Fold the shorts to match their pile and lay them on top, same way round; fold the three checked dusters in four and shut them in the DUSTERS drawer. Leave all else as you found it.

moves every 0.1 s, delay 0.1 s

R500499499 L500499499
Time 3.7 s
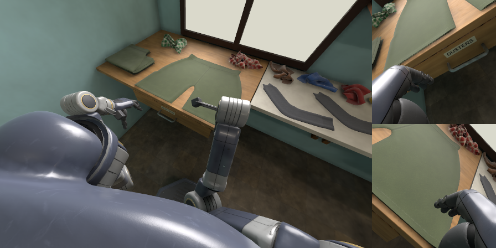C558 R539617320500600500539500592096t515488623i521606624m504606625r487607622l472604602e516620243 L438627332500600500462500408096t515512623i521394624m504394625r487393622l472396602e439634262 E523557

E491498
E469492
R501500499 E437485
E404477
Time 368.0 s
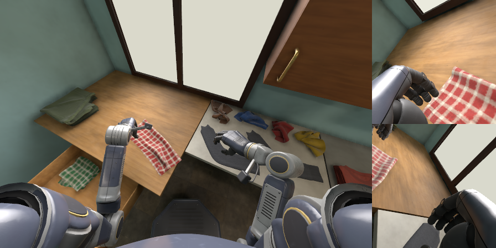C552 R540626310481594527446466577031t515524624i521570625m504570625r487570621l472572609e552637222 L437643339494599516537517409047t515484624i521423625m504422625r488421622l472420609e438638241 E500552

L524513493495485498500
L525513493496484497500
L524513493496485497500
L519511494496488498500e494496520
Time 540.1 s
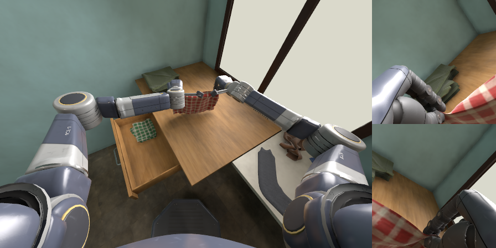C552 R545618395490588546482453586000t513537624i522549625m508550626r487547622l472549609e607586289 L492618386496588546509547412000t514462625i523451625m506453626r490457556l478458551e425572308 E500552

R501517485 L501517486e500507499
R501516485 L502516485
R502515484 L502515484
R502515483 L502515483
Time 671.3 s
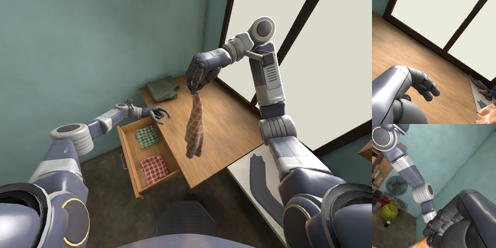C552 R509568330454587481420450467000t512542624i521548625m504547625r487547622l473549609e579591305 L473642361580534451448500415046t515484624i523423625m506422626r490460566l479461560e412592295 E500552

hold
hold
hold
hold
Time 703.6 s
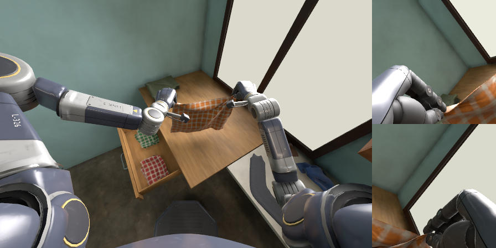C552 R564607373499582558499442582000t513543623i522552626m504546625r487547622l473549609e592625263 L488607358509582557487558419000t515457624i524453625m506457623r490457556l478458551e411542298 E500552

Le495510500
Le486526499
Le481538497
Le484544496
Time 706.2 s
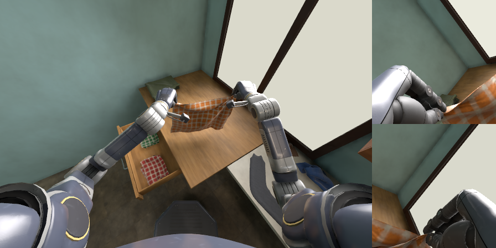C552 R564607373499582558499442582000t513543623i522552626m504546625r487547622l473549609e592625263 L488607359510582557486557419000t515457624i524453625m506457623r490457556l478458551e416618278 E500552

Re479509503
R499499499e478509503
Re478508503
Re479507503
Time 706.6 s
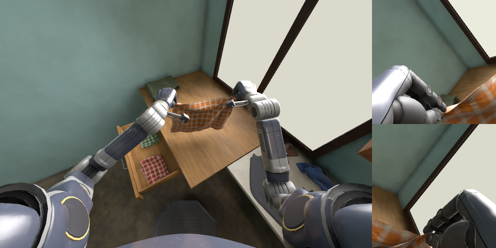C552 R564606373499582557499443582000t513543623i522552626m504546625r487547622l473549609e584629264 L488607359510582557486558419000t515457624i524453625m506457623r490457556l478458551e416618278 E500552

Re480506503
Re481505503
R500499503 L499499503500499500500
R500499508501500500500 L499499508501499500500
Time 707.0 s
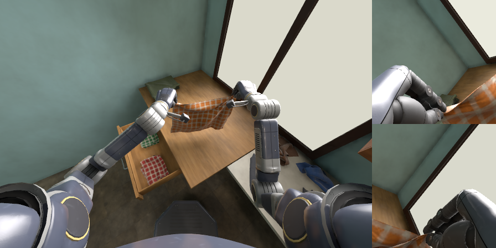C552 R564606373499582557499443582000t513543623i522552626m504546625r487547622l473549609e575632265 L488607359510582557486557419000t515457624i524453625m506457623r490457556l478458551e416618278 E500552

R501498515502500500500 L500499515502498500500
R500498520502500500500 L499498520502497500500
R500498523503500500500 L498498523503497500500
R500498523503501500500 L499498523503497499500
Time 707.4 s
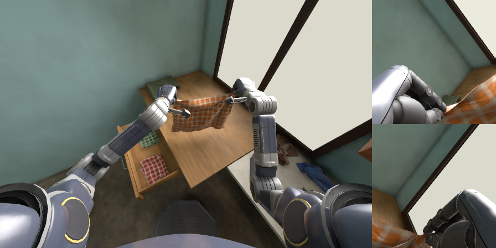C552 R564606380499581559499441581000t513543623i522552626m504546625r487547622l473549609e575630269 L487606365508581558489559420000t515457624i524453625m506457623r490457556l478458551e418616281 E500552

R500498522503501500500 L499498522503497499500
R500498522503500500500 L498498522503497500500e504492511
R501498523503500500500 L499498522503497500500
R501498523503500500500 L499498522503497500500
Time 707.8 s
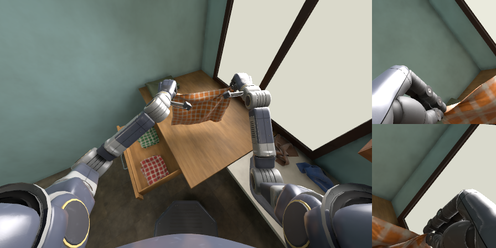C552 R564606391499578562499438578000t513543623i522551626m504546625r487547622l473549609e576626275 L487606376506578562493562422000t515457624i524453625m506457623r490457556l478458551e420614285 E500552

R500499520503500500500 L498499520
R498500518503500500500 L497501517502499500500
R497501516503500500500 L497501516503500499500
R496501515503500500500 L496501516503500499500
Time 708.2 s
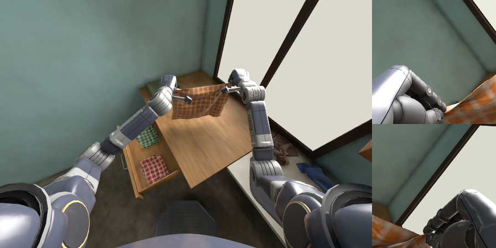C552 R564606401499576565499435576000t513543623i522551626m504546625r487547622l473549609e576623280 L486606386504576564495565424000t515457624i524453625m506457623r490457556l478458551e422612288 E500552

R496501515 L496502515503500500500
R496502516502500500500 L497502515503500500500e501495505
R496502516503500500500 L497502516503500500500
R497501515503500500500 L497502516503500500500
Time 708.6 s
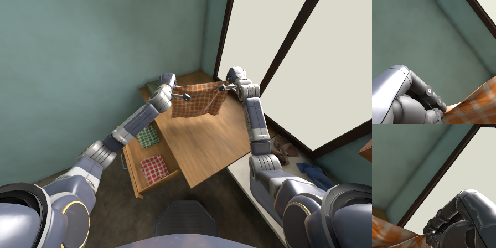C552 R563607408499574567499433574000t513543623i522551626m504546625r487547622l473549609e575620285 L484607393504574568495568427000t515457624i524453625m506457623r490457556l478458551e423611290 E500552

R497502514503500500500 L496502515
R498502513503501500500 L497502512502500499500
R499505505 L498505505
R500508496 L500509497501500500500
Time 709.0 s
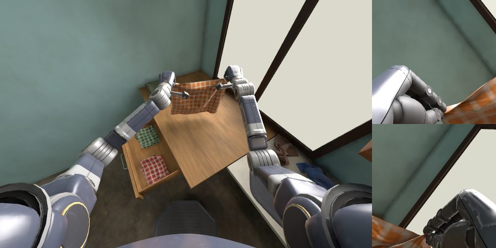C552 R561608415499571570500430571000t513543623i522551626m504546625r487547622l473549609e573618288 L483608401505571570495570429000t515457624i524453625m506457623r490457556l478458551e425610291 E500552

R501510492 L501510492
R501511491 L501510490
R502512489 L501512489
R502513486 L502513487
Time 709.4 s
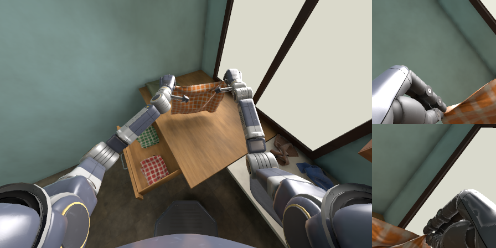C552 R562613414499571571500429571000t513543623i522551626m504546625r487547622l473549609e573620285 L483613399505571571495571430000t515457624i524453625m506457623r490457556l478458551e426613289 E500552

R502514484499499500500 L503514484499500500500e499509490
R503514482 L503514481e498509489
R503514480499500500500 L503515480499500500500
R502515480498500500500 L503515480498500500500
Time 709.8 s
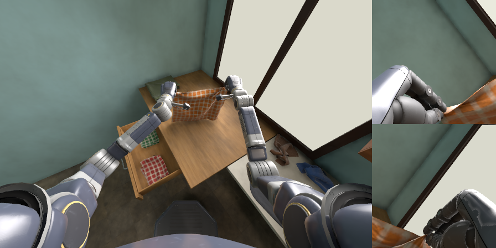C552 R563619407499571570499430571000t513543623i522551626m504546625r487547622l473549609e573625279 L485619392505571570495570429000t515457624i524453625m506457623r490457556l478458551e425618283 E500552

R502515481 L503515481
R504515481499500500500 L502515481
R503516481499500500500 L503515481499500501500
R503515481499500500500 L503515481
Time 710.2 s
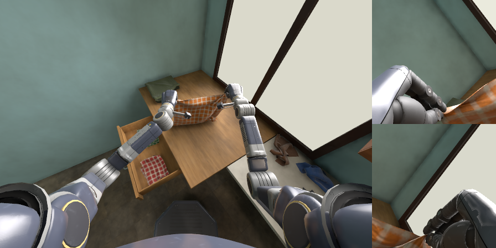C552 R564626399499573569499431573000t513543623i522551626m504546625r487547622l473549609e573630270 L486626384505572569495569428000t515457624i524453625m506457623r490457556l478458551e426624276 E500552

R503515481499500500500 L503515481499500500500
R503515481499500500500 L503515481498500500500e502508485
R503515481499500500500 L503516481e502508484
R503515481499500500500 L503516481e504509482
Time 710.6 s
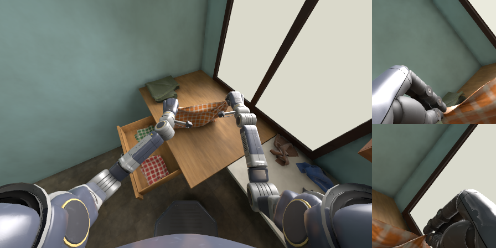C552 R566633391499574568499432574000t513543623i522551626m504546625r487547622l473549609e572634262 L488633376504574567495567426000t515457624i524453625m506457623r490457556l478458551e428629268 E500552

R503516481499500500500 L503516481499500500500
R503515481499500500500 L502516482
R503516482499500500500 L503516482499500500500
R503516482 L503516481
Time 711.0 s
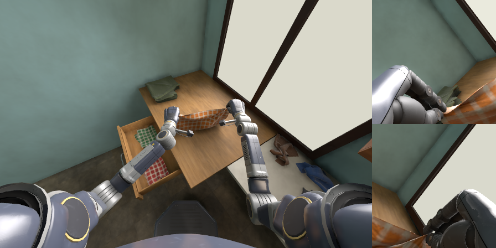C552 R567641383499575566499434575000t513543623i522551626m504546625r487547622l473549609e570636253 L489641368504575566495566425000t515457624i524453625m506457623r490457556l478458551e430633259 E500552

R503516481499500500500 L503515481
R503515481 L502516481499500500500
R503515481499500500500 L502516481e515506472
R503516481 L502516481499500500500e515504473
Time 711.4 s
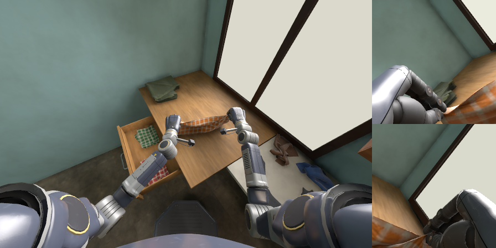C552 R569648375499575566499434575000t513543623i522551626m504546625r487547622l473549609e567638245 L491648360504576565495565425000t515457624i524453625m506457623r490457556l478458551e436637247 E500552

R503516482499500500500 L503515482e506502481
R503515483499500500500 L503514483e490499495
R503515483499500500500 L502515483499500500500e479496504
R502515483 L502516482e479495506
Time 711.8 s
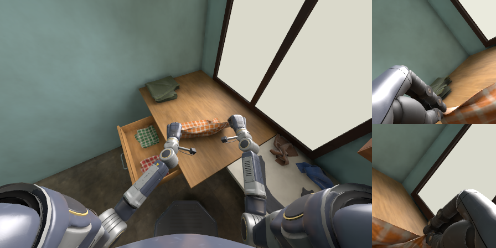C552 R570655367499576565499435576000t513543623i522551626m504546625r487547622l473549609e561639238 L492655353504576565495565424000t515457624i524453625m506457623r490457556l478458551e438638239 E500552

R502515483499500500500 L502516482499500500500
R503515483 L502515482
R503514483 L502515483499500500500
R503514483499500499500 L503515484
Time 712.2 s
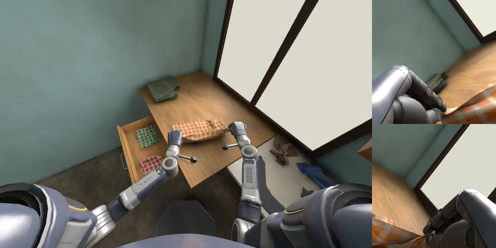C552 R572662360499577564500436577000t513543623i522551626m504546625r487547622l473549609e552639234 L493662345504577564495564424000t515457624i524453625m506457623r490457556l478458551e429636241 E500552

R503515483 L503515484498500500500
R503515483499500500500 L503514483
R503515483 L502514483
R503515483499500500500 L502515483499500501500
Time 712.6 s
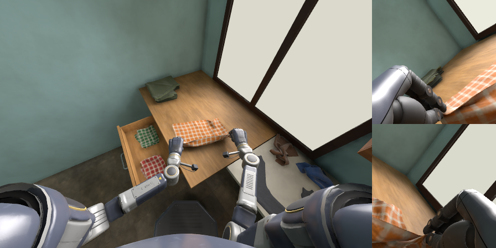C552 R573669353500578563499437578000t513543623i522551626m504546625r487547622l473549609e544638231 L495669338504578563495563422000t515457624i524453625m506457623r490457556l478458551e425634243 E500552

R503515484e486497500 L503515484
R503514484499500500500 L503514484499500500500
R502512484 L503512484e497498507
R502510485 L503509485e497498509
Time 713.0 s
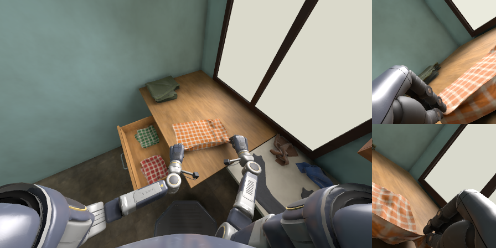C552 R575675346500578562500438578000t513543623i522551626m504546625r487547622l473549609e538636230 L496676331504579562495562422000t515457624i524453625m506457623r490457556l478458551e424634244 E500552

R502508486 L502508486e498498508
R502507486 L502508486e498498510
R503507486 L502508486e499498512
R503508487 L502507487e500498513
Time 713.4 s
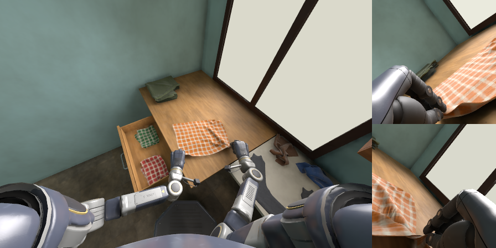C552 R575680339500579562499438579000t513543623i522552626m504546625r487547622l473549609e533635230 L497680325504579562495562421000t515457624i524453625m506457623r490457556l478458551e422633249 E500552

R502508487 L502507486e502499509
R502508486 L503508486e503500506
R502506488 L502507488e503500507
R501505491 L502505490e502499507
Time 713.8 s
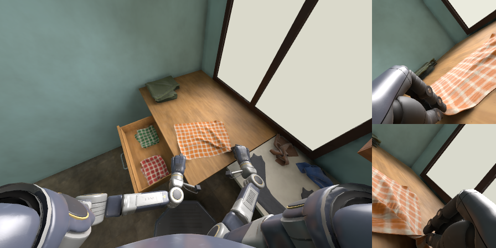C552 R577683334500579562499438579000t513543623i522552626m504546625r487547622l473549609e531634230 L498683319504579562495562421000t515457624i524453625m506457623r490457556l478458551e422632253 E500552

R501503494 L501503494e502499505
hold
hold
hold
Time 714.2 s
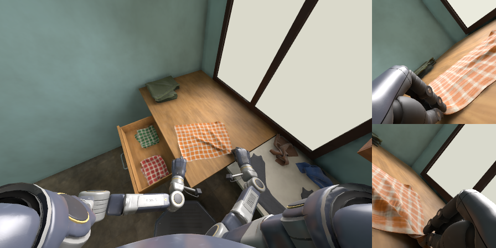C552 R577685331500579562499438579000t513543623i522552626m504546625r487547622l473549609e530634230 L499685316504579561495562421000t515457624i524453625m506457623r490457556l478458551e423632255 E500552

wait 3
L501499500
R501500499
L500499499
hold
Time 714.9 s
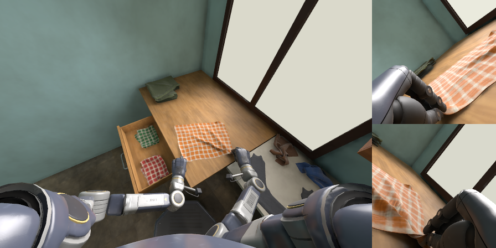C552 R577685331500579562499438579000t513543623i522552626m504546625r487547622l473549609e530634230 L499685317504579561495562421000t515457624i524453625m506457623r490457556l478458551e423632255 E500552

hold
Lt505466481
Rt505528485i497480490m501494496r500502500l499502501 Lt504471485i495514493m499509493r500500501l500501501
R500499499499500500500t503510495i499497498m500505499r500508500l498508501 Lt501490495i499498500m500495499r500502504l500500503
Rt502489501i499510500m500513501r500520502l499518501 L500500499499500500500t500511501i500486501m501484502r500502508l501502507
R501499499499500500500t501483502i499514500m499515501r500514500l500515500 L499500498t500518502i501487500m501481503r500502508l501502507
